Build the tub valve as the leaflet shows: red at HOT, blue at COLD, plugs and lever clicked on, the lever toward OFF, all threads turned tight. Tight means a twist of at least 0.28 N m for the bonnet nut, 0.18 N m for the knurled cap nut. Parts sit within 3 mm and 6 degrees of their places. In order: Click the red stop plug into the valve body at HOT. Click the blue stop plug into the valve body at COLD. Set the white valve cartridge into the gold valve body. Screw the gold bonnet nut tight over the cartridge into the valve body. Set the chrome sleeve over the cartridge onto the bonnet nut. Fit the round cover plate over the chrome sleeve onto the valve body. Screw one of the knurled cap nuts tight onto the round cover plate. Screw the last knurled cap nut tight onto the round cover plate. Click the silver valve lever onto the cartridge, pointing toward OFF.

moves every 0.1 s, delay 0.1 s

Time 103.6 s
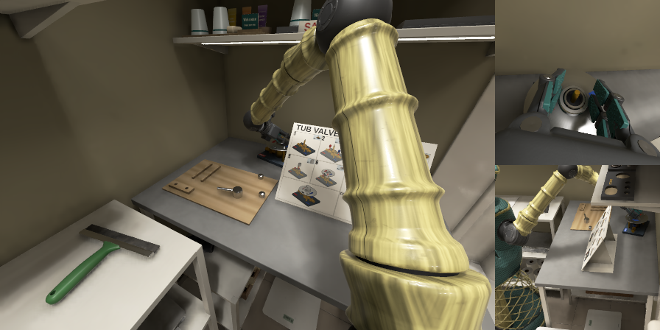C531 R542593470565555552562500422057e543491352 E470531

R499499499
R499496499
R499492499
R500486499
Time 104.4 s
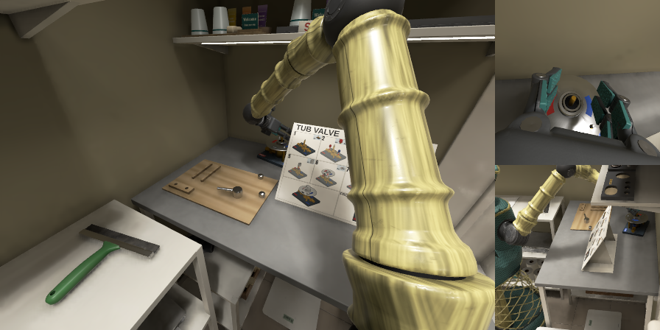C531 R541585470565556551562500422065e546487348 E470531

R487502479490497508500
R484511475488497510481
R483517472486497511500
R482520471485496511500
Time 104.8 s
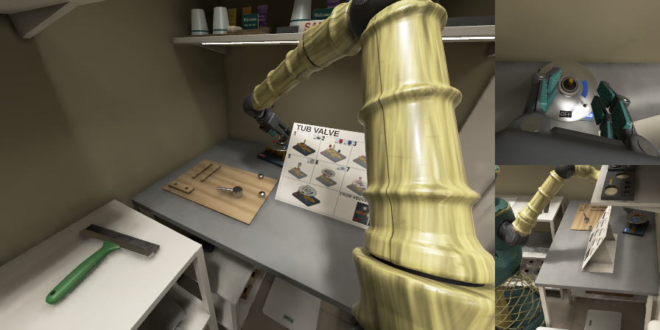C531 R536585461556570545566496425065e555485345 E470531

R481521471486495512500
R481520470487495512500
R482520470486495512500
R482520470486495513500
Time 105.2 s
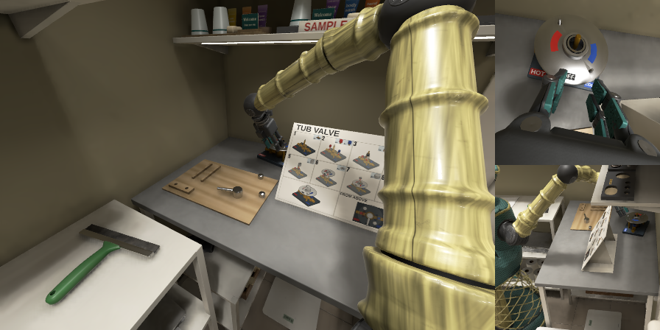C531 R528594448540586532572493431046e568487345 E470531

R482521470487495514500
R482520470487495513500
R481519470487494513500
R482518472488495513500
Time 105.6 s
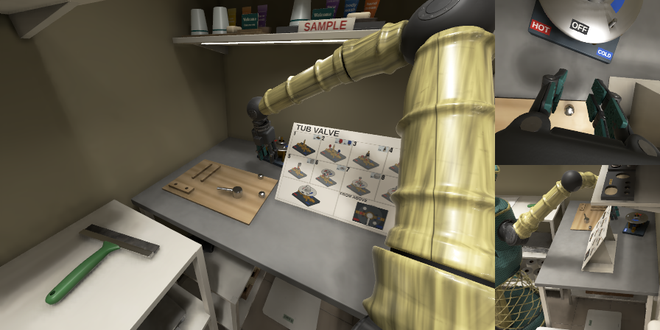C531 R520602435520596517578494438046e582494347 E470531

R486517476490496512500
R489513481492496509500
R491509487495497506500
R495505493497499504500
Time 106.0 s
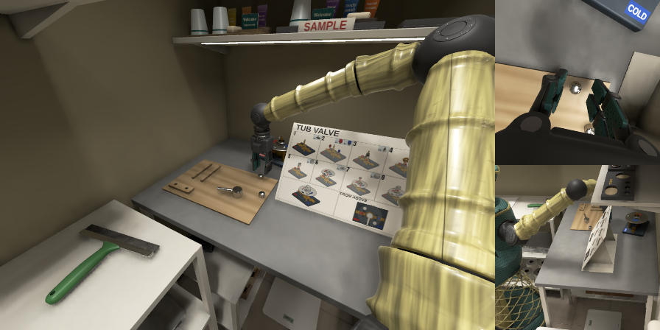C531 R513609425503600503583499445046e593503349 E470531

R498502497
hold
hold
hold
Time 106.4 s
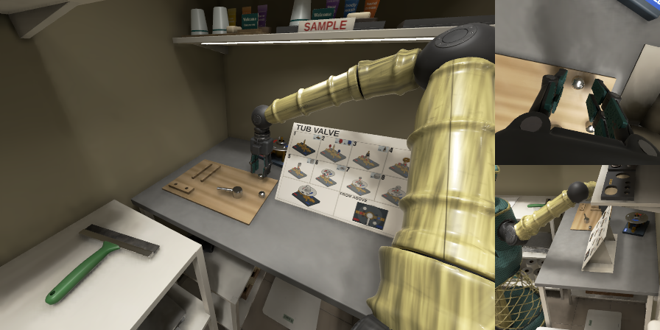C531 R512611423500600500584500445046e595505350 E470531

R501504500
R501508500
R500510500
R500509500500500499500
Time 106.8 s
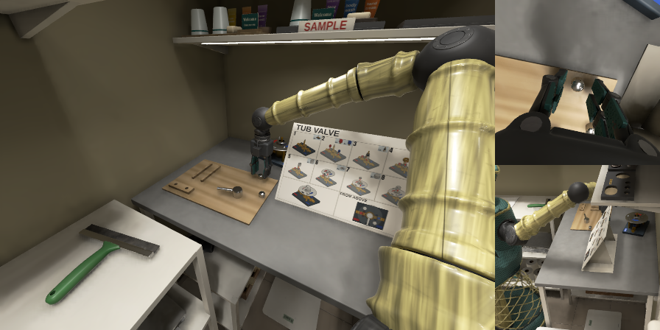C531 R512613423500600500584500445046e595505350 E470531

R501505499
hold
R500500500
R499500500500500500471
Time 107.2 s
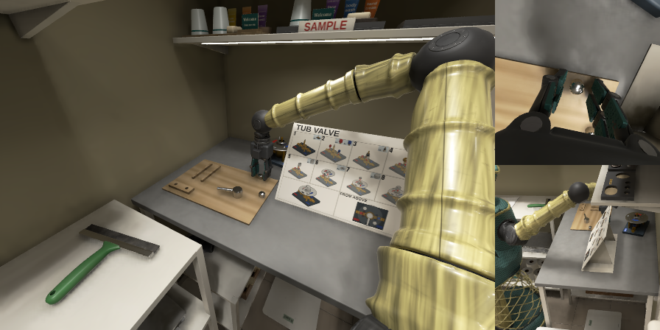C531 R512615423500600500584500445046e594506351 E470531

hold
hold
hold
hold
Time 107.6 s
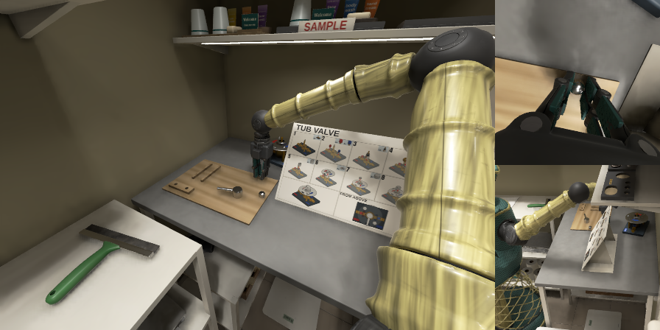C531 R512615423500600500584500445022e594506351 E470531

hold
R500495500500500500494
R500489500500499500500
R501481500500496500500
R502476502500491500500
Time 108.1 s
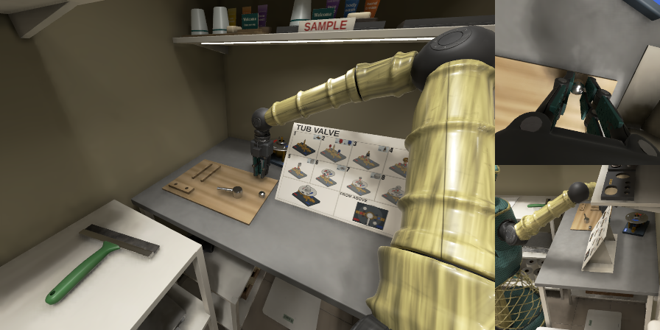C531 R512612423500600500585500447022e595506351 E470531

R504476505500481500500
R507480508500470500500
R510486511500460500500
R511490512499454500500
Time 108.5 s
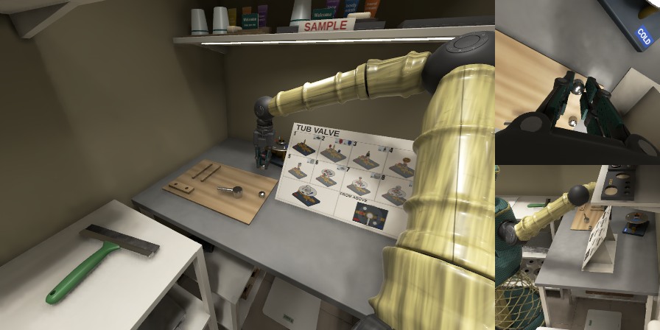C531 R515602426500600501598500480022e600507349 E470531

R511492512500452500500
R511493512500452500500
R511492512500452500500e513522507
R511493512500452500500e513522506
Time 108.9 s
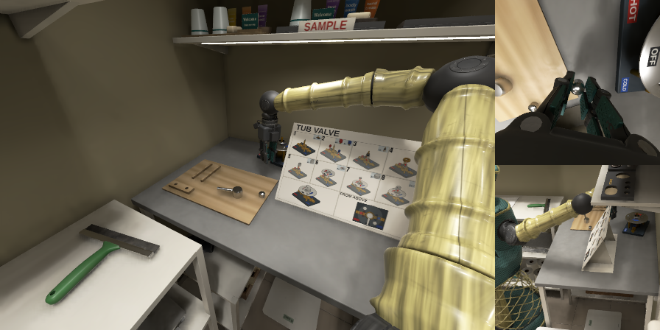C531 R520599432500600500586500550022e607517352 E470531

R511493512500452500500
R511492512500452500500
R510492512500452500500
R511493513500452500500
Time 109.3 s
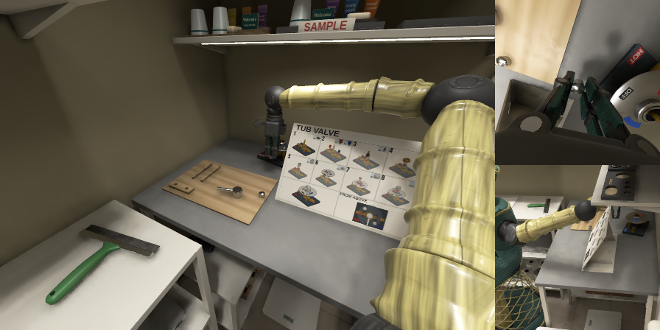C531 R525596437500600500530500595022e611525354 E470531

R512493512500453500500
R511492512500453500500
R511492512500452500500
R510493512500453500500
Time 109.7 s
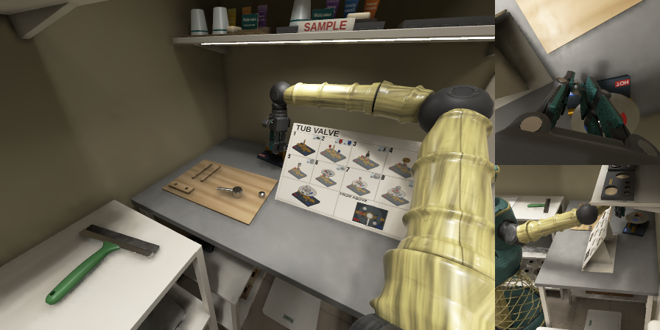C531 R530593443500600500459500591022e613530355 E470531

R510493512501454500500
R511493511501454500500
R511492511500454500500
R510493511500455500500e500510505
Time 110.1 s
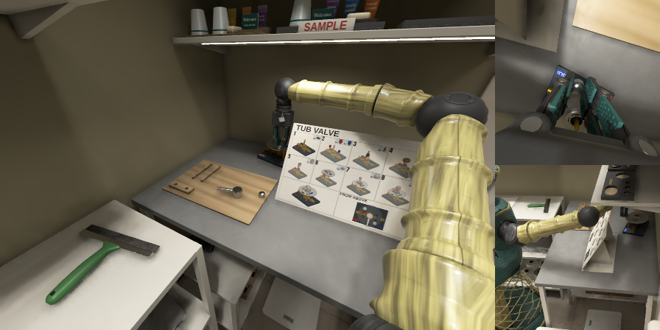C531 R536590448500600500410500543022e614534357 E470531

R510494511500454500500e500510505
R511495511500456500500e500507503
R509497509500462500500
R506500507501471500500
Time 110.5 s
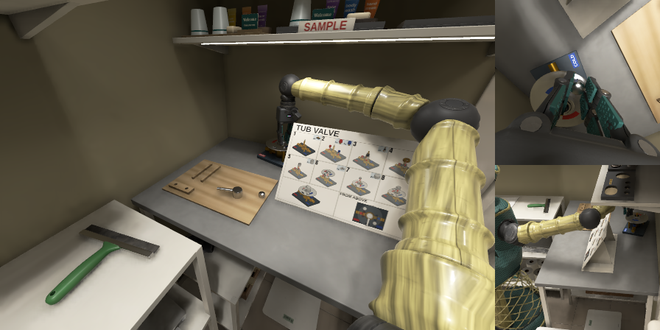C531 R540588453500600499403499477022e614538358 E470531

R503503504501482500500
R502503502500491500500
R500501500
hold
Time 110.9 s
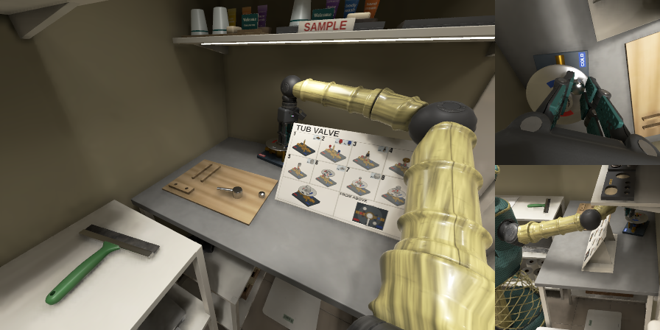C531 R542589455500600500411499455022e614539359 E470531

hold
hold
R499500500
R499502499
R499504499501500500500
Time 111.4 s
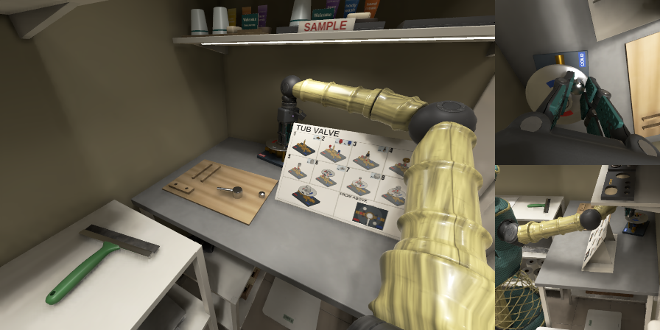C531 R542589455500600500411500455022e614539359 E470531

R499506499
R499508499
R499508499
R500506499
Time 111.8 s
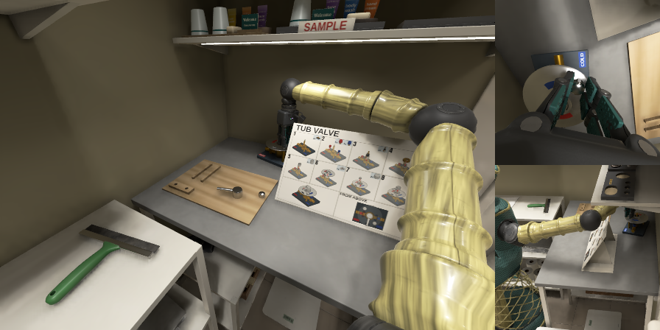C531 R542592455500600500411500455022e615540359 E470531

R500503499
hold
R499501500
hold
hold
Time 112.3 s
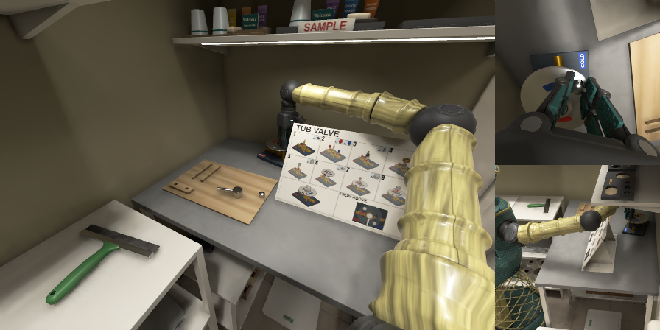C531 R542594455500600500411500455022e615541359 E470531

R499500500500521500500
R500500500500543499500
R500499499500551499500
R500499500501551500500
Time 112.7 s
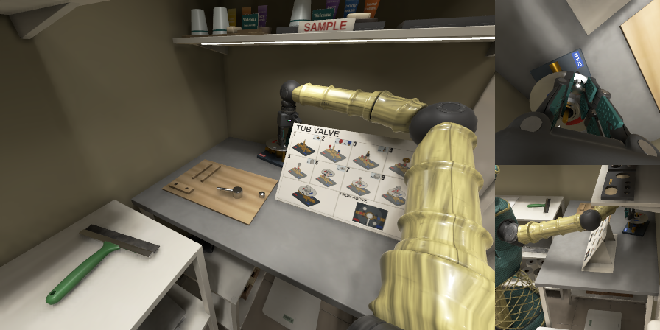C531 R542594455500600500400500495022e615540359 E470531

R500499500501551500500
R500499500500552500500
R500499500500551500500
R500500499501551500500
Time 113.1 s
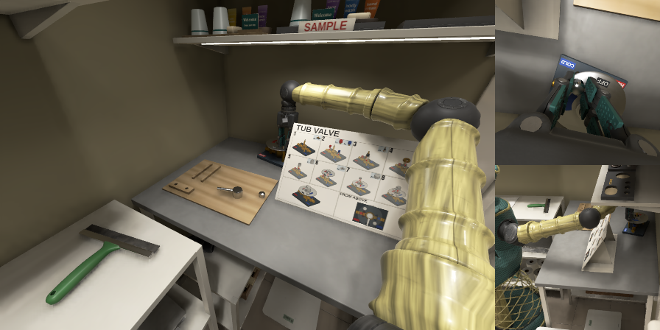C531 R542594455500600500426500567022e614537358 E470531

R500500499501551500500
R500500499500552500500
R500500499500552500500
R500500499500551500500
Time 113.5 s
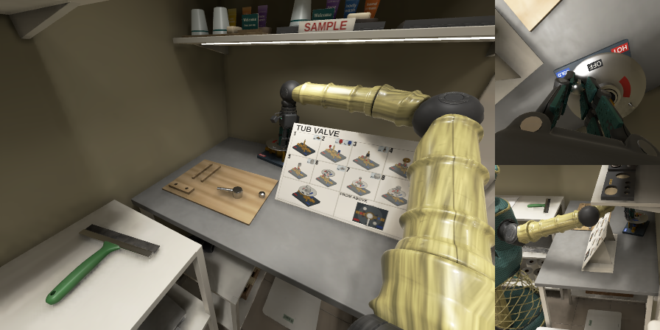C531 R542594455500600501495499600022e613534358 E470531

R500500499500551500500
R500500499500551500500
R500500499500551500500
R500500499500551500500
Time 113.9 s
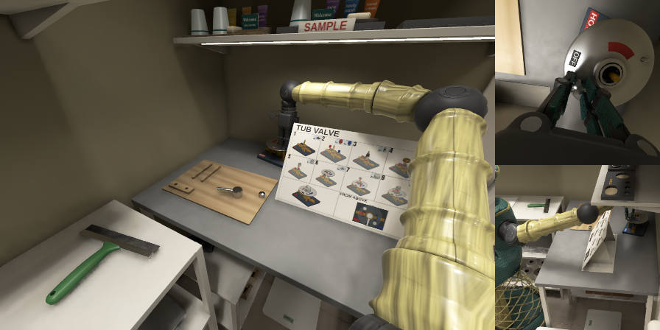C531 R542594455500600501567499575022e612531357 E470531

R500500499500551500500
R500500499500551500500
R499500499500551500500
R499500499500552500500
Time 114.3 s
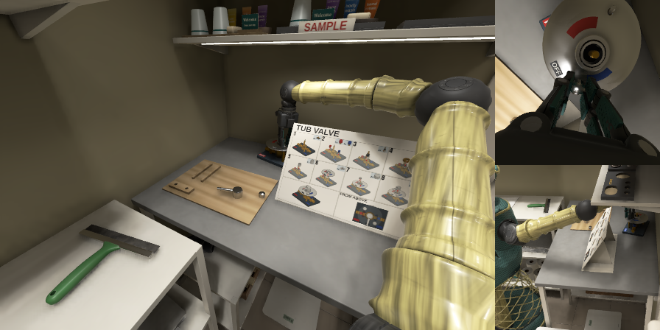C531 R542594455500600501600500506022e610526356 E470531

R499500499500551500500
R499500499500551500500
R499500499500551500500
R499500499500551500500e489482495
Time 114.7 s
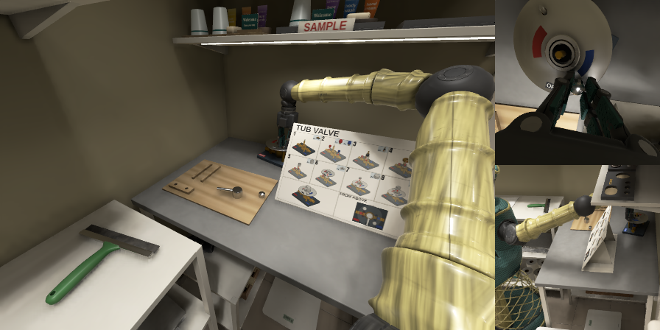C531 R542594455500600500575500434022e606521355 E470531

R499500499501551500500
R499500499500549499500
R499500499500536499500
R499500499500520500500
